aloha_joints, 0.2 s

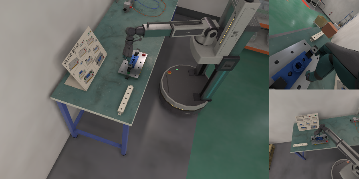R joints -13 94 202 34 -82 -72, 714 259 91, 1 -1 -100, 11 99 -1, 39, tips 15 9 122, 12 89 121, 6 36 87, -8 31 78, -19 32 70. Torso joints 590. Base. Camera 788 1432 1415, -7 -55 -83, -100 2 7
[-0.219, 1.649, 0.202, 0.599, -1.430, -1.261, 0.42, 0.015, 0.009, 0.122, 0.012, 0.089, 0.121, 0.006, 0.036, 0.087, -0.008, 0.031, 0.078, -0.019, 0.032, 0.070, 0.590, 0.000, 0.000, 0.000]

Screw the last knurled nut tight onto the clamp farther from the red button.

[-0.230, 1.650, 0.189, 0.600, -1.461, -1.291, 0.39, 0.015, 0.009, 0.122, 0.015, 0.083, 0.122, 0.006, 0.036, 0.087, -0.008, 0.031, 0.077, -0.018, 0.032, 0.070, 0.590, 0.000, 0.000, 0.000]
